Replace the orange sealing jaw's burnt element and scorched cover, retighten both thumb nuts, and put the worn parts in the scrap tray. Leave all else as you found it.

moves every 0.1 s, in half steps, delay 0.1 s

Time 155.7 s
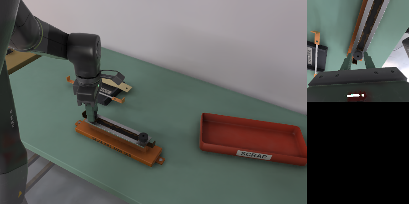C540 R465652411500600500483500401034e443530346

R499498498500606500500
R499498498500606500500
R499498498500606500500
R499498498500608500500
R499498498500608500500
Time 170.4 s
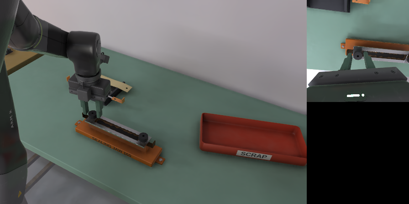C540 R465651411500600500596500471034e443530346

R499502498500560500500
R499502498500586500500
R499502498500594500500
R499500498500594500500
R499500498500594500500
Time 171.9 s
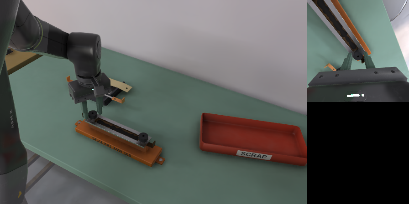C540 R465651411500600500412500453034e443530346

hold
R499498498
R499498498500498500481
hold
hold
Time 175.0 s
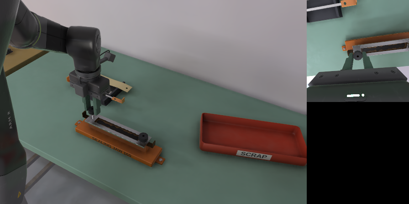C540 R465647411500600500583500444026e443529343

R545486517500576500500
R560500523500590500500
R564510523500600500500
R559522521500602500500
R549532519500604500500
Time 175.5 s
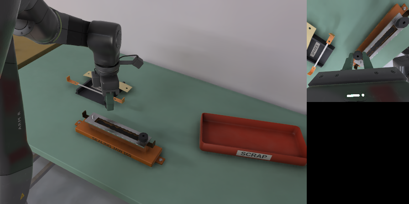C540 R479646416499600500517500401026e448531348

R538542516499604498500
R531552511499602498500
R519558506502598499500
R510560502502592499500
R503546501500578500500
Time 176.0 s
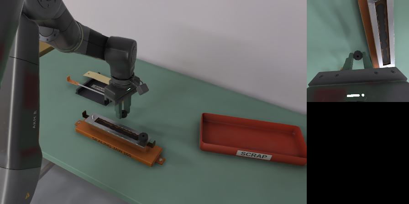C540 R488660420500600500430500429026e454538359

R500528500500564500500
R499514498500556500500
R498510496500548500510
R499506498500530500508
hold
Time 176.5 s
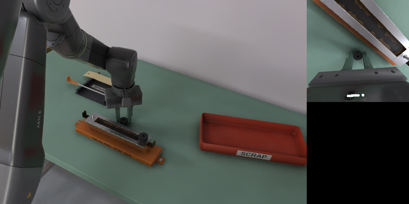C540 R488667420500600500403500476026e456541365

hold
hold
hold
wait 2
R499488498500520500500
R499478498500540500500
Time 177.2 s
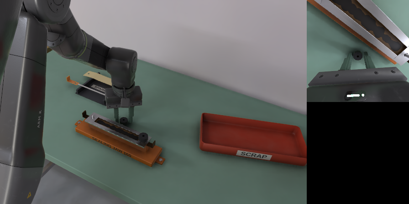C540 R488667420500600500402500478034e456541365

R499470498500556500500
R498466496500566500500
R500456496500570500500
R502448495500570500500
R507442487500580500500
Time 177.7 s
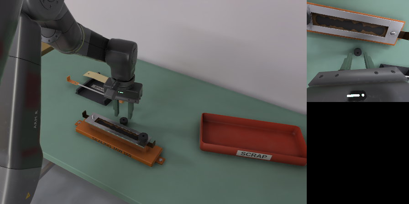C540 R488659420500600500405500530034e454538360

R512442476500592500500
R517448464500598500500
R520458453500600500500
R526472443500600500500
R533482435500600500500
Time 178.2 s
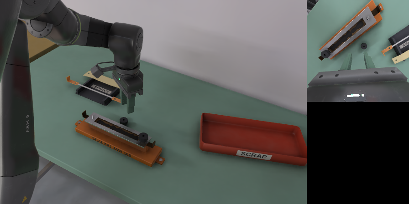C540 R492645413500600500460500592034e453532348

R539492428500600500500
R538498423500598500500
R533506430500594500500
R528514442500588500500
R517524464497574499500
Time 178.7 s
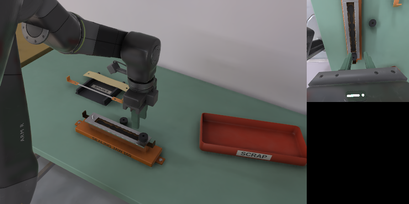C540 R501643396500600501542499591034e455528337

R507530483497564499500
R502528495500566500500
R498524496500572500500
R497518499500564500500
R498514501499550498500
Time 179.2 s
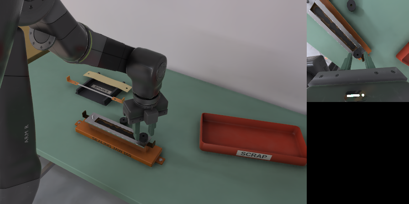C540 R505650389499600500593500536034e458529339

R499506498500528500500
hold
hold
R497500499
R498500501499500498481
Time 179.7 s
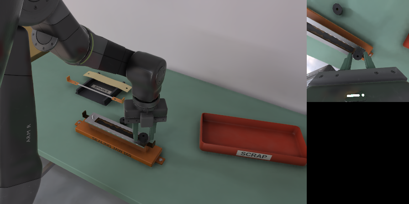C540 R505652389499600500599501513034e459530340

hold
hold
hold
hold
hold
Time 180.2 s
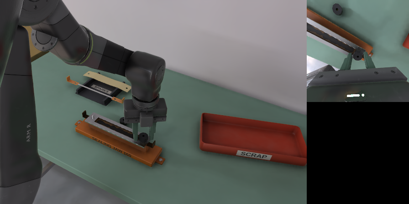C540 R505652389500600500599500513034e459530340

hold
hold
R499498498500492500500
R499498498500454500500
R499496498500412500500
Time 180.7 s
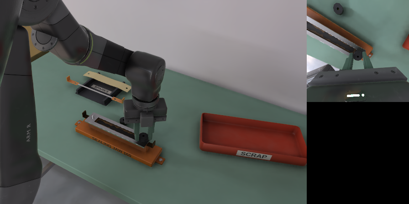C540 R505652389500600500598500520026e459530340

R499494498500394500500
R499494498500390500500
R499494498500390500500
R499494498500390500500
R499494498500388500500
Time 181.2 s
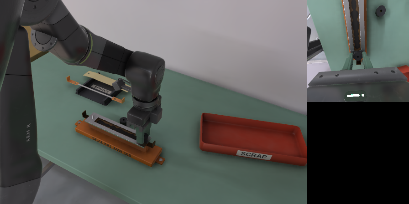C540 R505652389500600500536500593026e459530340

R499494498500388500500
R499494498500390500500
R499494498500390500500
R499494498500390500500
R499494498500390500500
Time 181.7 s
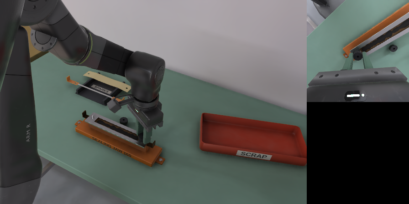C540 R505652389500600500438500578026e458530340

R499494498500388500500
R499494498500388500500
R499494498500390500500
R499494498500390500500
R499494498500390500500
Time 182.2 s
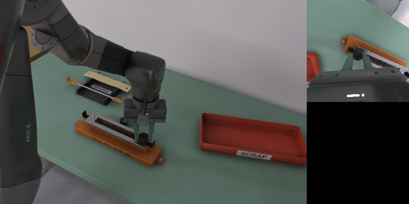C540 R505652389500600500400500496026e459530340

R499494498500390500500
R497494499500388500500
R497494499500388500500
R497494499500390500500
R499494498500390500500
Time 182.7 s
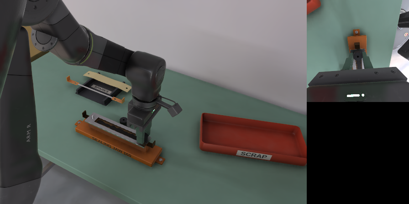C540 R505652389500600500463500407026e459530340

R499494498500388500500
R499494498500388500500
R497494499500390500500
R497494499500398500500
R499494498500436500500
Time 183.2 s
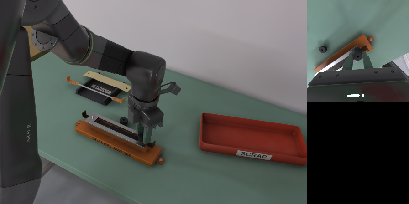C540 R505652389500600500561500421026e459530340

R499494498500476500500
hold
hold
R499494498500502500510
R499494498500502500508
hold
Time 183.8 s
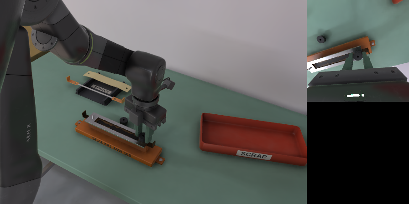C540 R505652389500600500575500434026e459530340

hold
hold
R497500499
R497500499500506500500
R497502499500544500500
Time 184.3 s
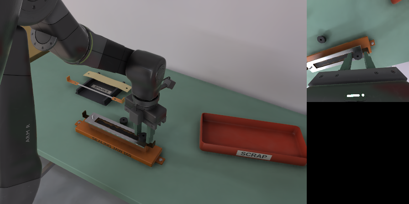C540 R505651389500600500575500433034e458530340

R499502498500584500500
R499502498500604500500
R499500498500608500500
R497500499500606500500
R497500499500606500500
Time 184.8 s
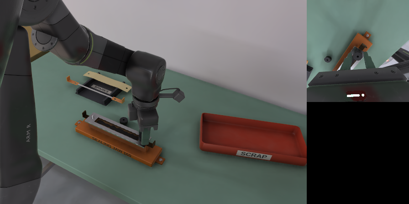C540 R505652389500600500511500401034e459530340

R497500499500608500500
R499498498500608500500
R499498498500606500500
R499498498500606500500
R500500500500608500500
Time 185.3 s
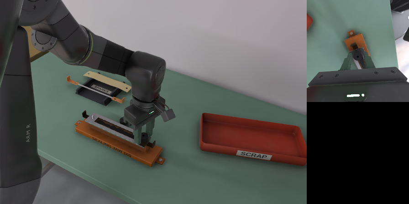C540 R505652389500600501422500437034e459530340

R498500501500608500500
R497498499498606501500
R499498498498606501500
R499500498500608500500
R499500498500608500500
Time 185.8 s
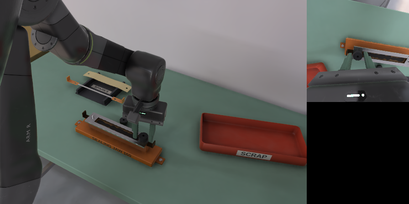C540 R505652389500600500405500533034e459530340

R497498499500606500500
R497498499500606500500
R497498499500606500500
R499498498500608500500
R500500500500608500500
